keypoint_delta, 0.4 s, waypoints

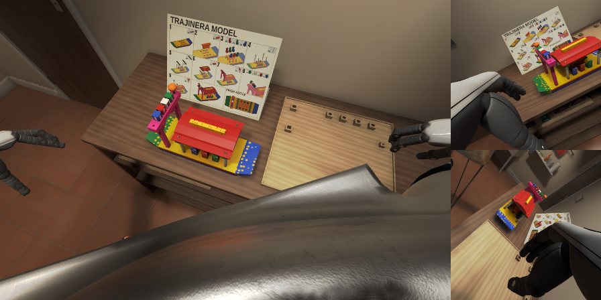R 408 395 200, 5 98 17, -91 -2 40, 39, tips 15 20 125, 21 74 126, 4 74 126. L -415 419 173, 29 95 -8, -27 0 -96, 96, tips 15 12 123, 21 -106 124, 4 -106 125. Base. Head -17 63. Camera 682, 0 89 45, 100 0 0

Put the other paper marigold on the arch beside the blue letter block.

R575571440504499491501499505t500500500i500500500m500500500 L500500500500500500500500500 B500500500 E501499
